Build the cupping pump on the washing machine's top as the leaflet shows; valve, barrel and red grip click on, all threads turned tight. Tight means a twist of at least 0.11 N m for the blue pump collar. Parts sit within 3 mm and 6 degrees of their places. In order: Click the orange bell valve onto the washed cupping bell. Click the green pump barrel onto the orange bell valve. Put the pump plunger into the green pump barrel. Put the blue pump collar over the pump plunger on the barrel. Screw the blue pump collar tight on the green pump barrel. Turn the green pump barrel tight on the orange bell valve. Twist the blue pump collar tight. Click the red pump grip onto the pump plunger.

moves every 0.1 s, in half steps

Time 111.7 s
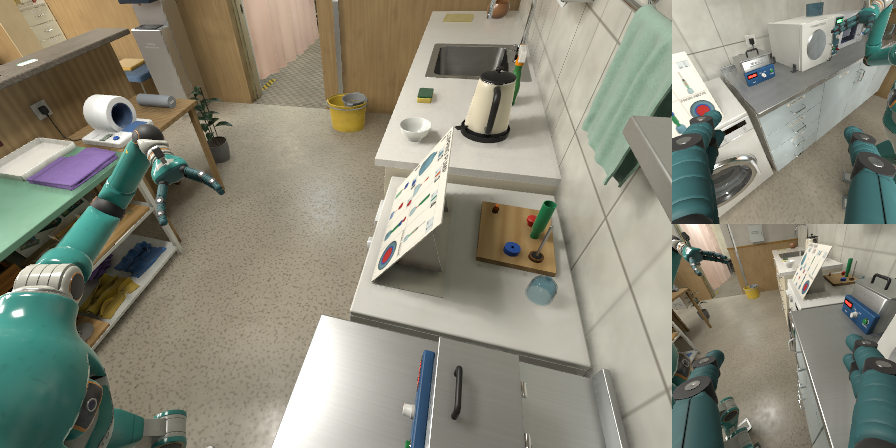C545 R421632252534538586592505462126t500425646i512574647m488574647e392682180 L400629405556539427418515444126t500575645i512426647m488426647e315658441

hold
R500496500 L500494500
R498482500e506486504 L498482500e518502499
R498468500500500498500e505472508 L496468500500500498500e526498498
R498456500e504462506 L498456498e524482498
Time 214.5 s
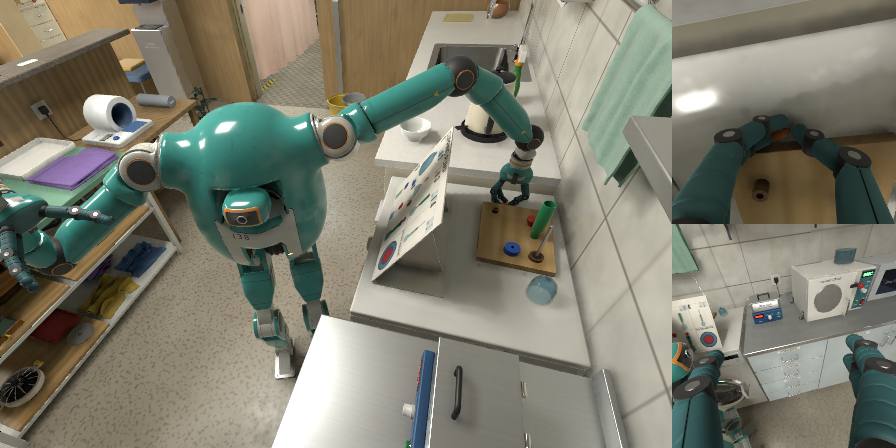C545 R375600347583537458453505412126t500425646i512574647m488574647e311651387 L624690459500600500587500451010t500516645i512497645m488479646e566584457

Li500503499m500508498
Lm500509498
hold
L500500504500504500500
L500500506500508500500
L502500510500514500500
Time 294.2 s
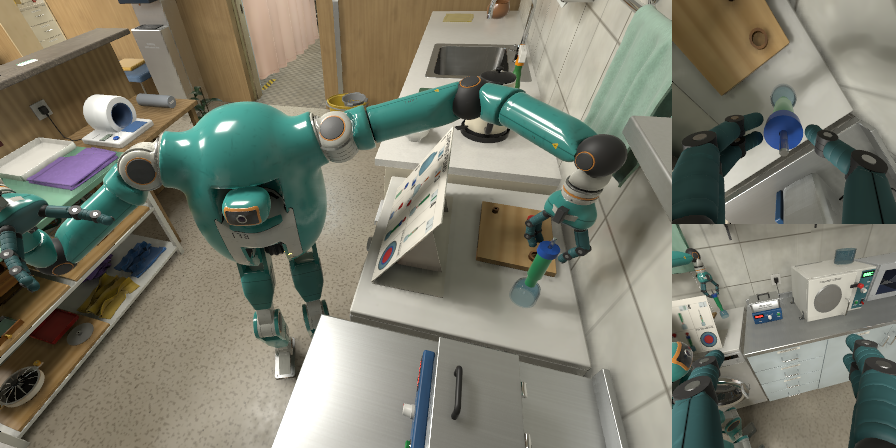C545 R375600347583537458453505412126t500425646i512574647m488574647e311651388 L604647371500600500560500420044t500531645i512470646m488469647e570589437

L500502500500394500500
L500500502500396500500
L500500502498394500500
L500500502498402500500
L498500500500440502500
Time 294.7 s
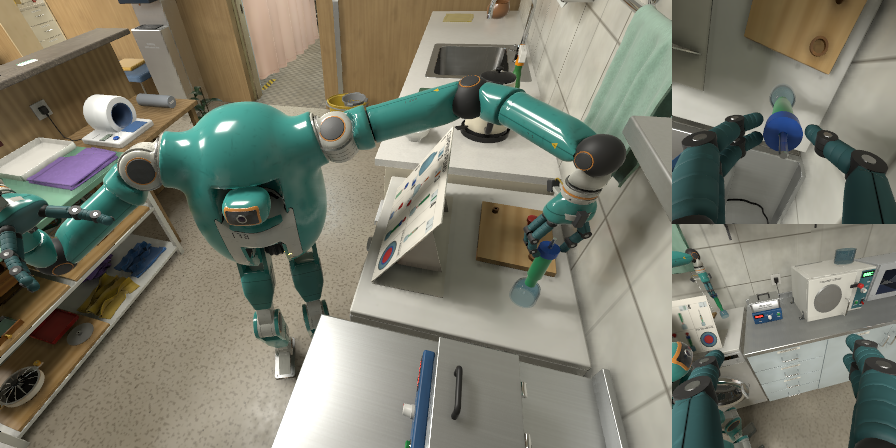C545 R375600347583537458453505412126t500425646i512574647m488574647e311651388 L604647371500600500600500502044t500531645i512470646m488469647e570589438

L498500500500480502500
hold
hold
L502500500t500496500i500504500m500504500
L504500498t500495500m500505500
Lt500495500i500504500m500505500
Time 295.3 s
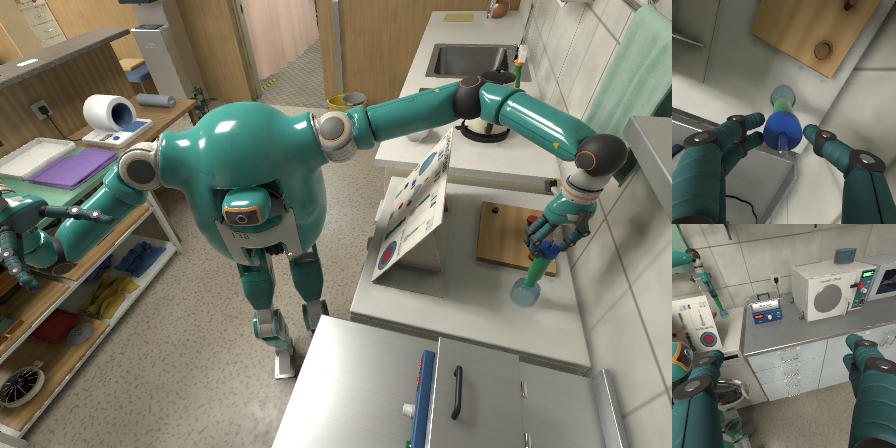C545 R375600347583537458453505412126t500425646i512574647m488574647e311651388 L604647371500600500600500505039t500529645i512473646m488472647e570590437

Lt500495500i500504500m500505500
Lt500495500i500504500m500505500
Lt500496499i500502499m500503499
Lt500488496i500509498m500509497
Lt500479492i500516495m500516495
L500508500t500477490i500518494m500518494
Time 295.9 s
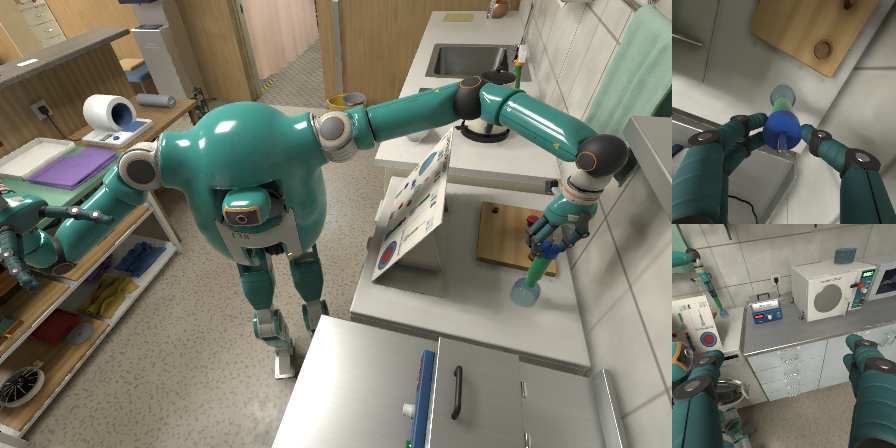C545 R375600347583537458453505412126t500425646i512574647m488574647e311651388 L604647371500600500600500505032t500524645i512475646m488475646e570590437

L500514500500506500500t500477491i500518494m500519494
L500512500502544500500
L502512498502584500500
L502512498502602500500
L500512500502606498500
